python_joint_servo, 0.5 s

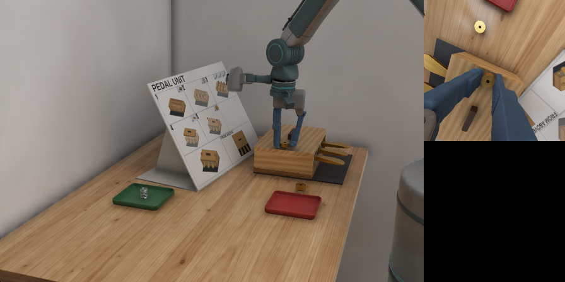R joints -62 42 100 -1 38 52, 296 504 95, 1 1 -100, -19 98 0, 24. Torso joints 253. Base. Camera -1160 123 561, 89 35 -30, 38 -93 2
arm.servo_j([-1.090, 0.731, 1.741, -0.015, 0.655, 0.908])
arm.gripper.move(0.024)
torso.move(0.253)
base.move(0.000, 0.000, 0.000)

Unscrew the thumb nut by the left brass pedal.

arm.servo_j([-1.097, 0.711, 1.786, -0.008, 0.637, -0.291])
arm.gripper.move(0.020)
